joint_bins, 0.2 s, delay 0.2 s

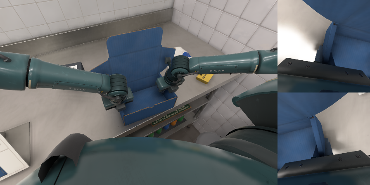R joints 65 70 -91 117 -124 64 -122, 418 -308 19, 29 -2 -96, -3 -100 1, 9. L joints 95 -7 -123 90 -105 60 -77, 423 -78 21, 31 -1 -95, -2 -100 0, 10. Torso joints 488. Base. Head -24 51. Camera 95 -30 510, 57 -26 -78, -41 -91 0

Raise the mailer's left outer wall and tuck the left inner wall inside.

128 128 128 128 128 128 128 0 128 128 128 128 128 128 128 57 128 128 128 128 128 128
